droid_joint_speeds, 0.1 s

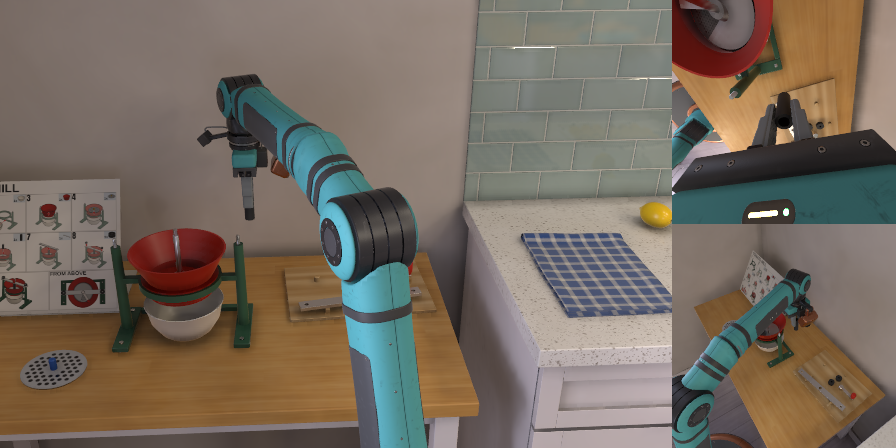R joints -12 10 79 0 91 112, 745 147 268, 0 -1 -100, 98 -17 0, 20. Camera -683 284 902, 88 -20 -44, -23 -97 0

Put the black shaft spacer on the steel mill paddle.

[-0.32, 0.00, -0.15, 0.00, 0.15, 0.32, 1.00]
